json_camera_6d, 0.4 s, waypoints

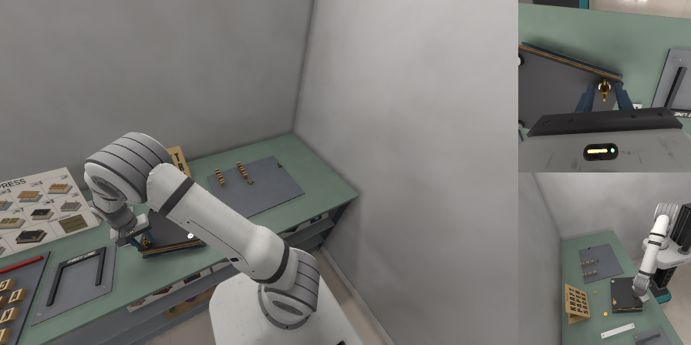R -451 275 683, 6 76 65, -82 41 -40, 38. Base. Camera 1644, 0 -70 -71
{"arm": {"position": [-0.451, 0.275, 0.683], "rotation": [0.567, 0.512, -0.645, -0.821, 0.409, -0.398], "gripper": 0.038}, "base": [0.000, 0.000, 0.000]}

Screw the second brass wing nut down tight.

{"arm": {"position": [-0.450, 0.291, 0.667], "rotation": [0.604, 0.537, -0.589, -0.796, 0.434, -0.421], "gripper": 0.038}, "base": [0.000, 0.000, -0.001]}
